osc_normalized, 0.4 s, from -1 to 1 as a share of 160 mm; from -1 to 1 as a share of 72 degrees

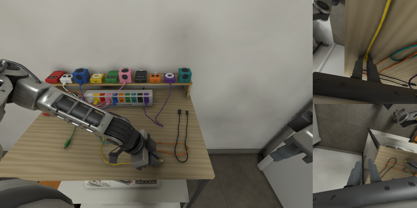R 392 -167 194, 11 14 -98, -78 63 0, 19. L 327 134 19, 24 -43 -87, 87 49 0, 11. Base. Head 25 42. Camera 116 35 503, 67 31 -67, 42 -91 0

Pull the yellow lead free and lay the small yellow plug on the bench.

[0.000, 0.000, 0.000, 0.000, 0.000, 0.000, 0.66, 0.002, 0.001, -0.016, -0.002, 0.000, -0.020, 1.00, 0.000, 0.000, 0.000, 0.000, 0.000]
